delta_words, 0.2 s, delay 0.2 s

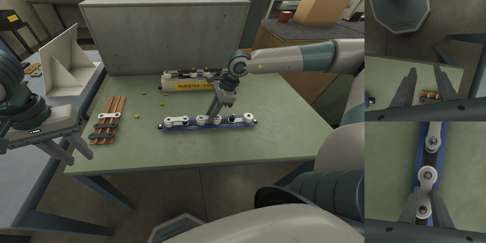R 129 476 448, -24 97 -2, -8 0 100, 24. L -292 368 186, 0 100 0, -93 0 -36, 38. Camera 534, 0 75 66, 100 0 0

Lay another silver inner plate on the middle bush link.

R right 0 tipaway 0 open 11 L right 0
